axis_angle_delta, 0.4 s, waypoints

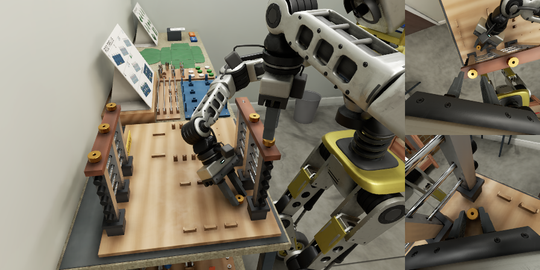R 388 119 885, -48 48 -74, 71 71 0, 30. L 350 166 1133, 0 0 -100, -49 -87 0, 38. Base. Camera 538 584 1419, -10 -82 -57, -99 12 -1

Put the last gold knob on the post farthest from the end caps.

right position: 0.0 0.0 0.0; rotation: -1.00 -0.07 0.00 0.5; gripper: 0.0
left position: 0.0 0.0 0.0
